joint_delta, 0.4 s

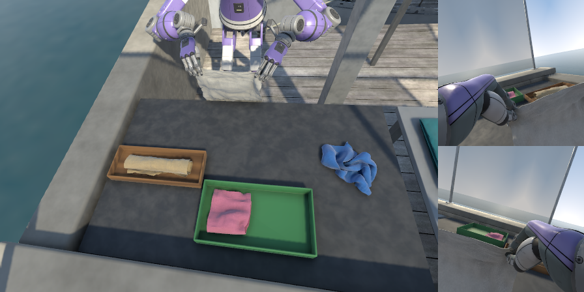R joints 72 43 -39 123 26 -66 63, 581 -102 1014, 42 38 -83, 90 -5 44, 0, tips 14 47 121, 21 56 126, 5 55 124, -13 51 121. L joints 67 49 -31 116 44 -51 48, 593 135 1012, 36 -49 -80, -90 5 -43, 0, tips 13 -41 124, 22 -48 125, 3 -47 126, -13 -47 122. Torso joints 396. Base. Camera 1306 151 1647, -51 -17 -85, -15 98 -11

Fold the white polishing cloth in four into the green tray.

R476463487426403588487500t504515493i499485494m500495498r500501500 L498459479401483618423500t504474488i497516492m502508495r500500500 B500500500
